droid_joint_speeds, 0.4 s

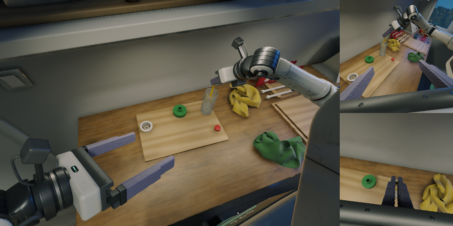R joints 76 54 -58 113 -121 90 54, 572 -267 1077, 62 -2 -79, -6 -100 -2, 7. L joints 57 81 -31 136 -53 51 1, 344 104 1189, 24 -86 -44, -84 -41 35, 128. Torso joints 380. Base. Camera 182 122 1539, 54 -25 -80, -41 -91 1

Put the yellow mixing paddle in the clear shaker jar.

[-0.28, 0.07, -0.10, 0.07, -0.24, -0.26, 0.10, 0.97, 0.00, 0.00, 0.00, 0.00, 0.00, 0.00, 0.00, 0.00, 0.000, 0.000, 0.000, 0.000]
